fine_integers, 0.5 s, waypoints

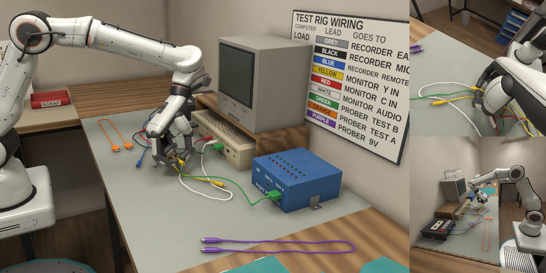R 537 -259 44, 21 -27 -94, -98 -7 -20, 0, tips 23 53 155, 26 78 156, 9 64 89, -14 60 80, -31 60 72. Base. Camera 223 -1093 519, 39 83 -40, 90 -43 0
53673,-25870,4351,21960,-21135,5334,0,2271,5266,15478,2635,7784,15584,939,6363,8943,-1401,5999,7967,-3115,5961,7240,0,0,0

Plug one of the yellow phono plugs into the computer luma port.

56880,-20126,6873,25258,-15968,5394,0,2620,6767,14727,2877,6482,14937,940,6375,8948,-1420,6032,7950,-3062,5958,7222,16,2,0
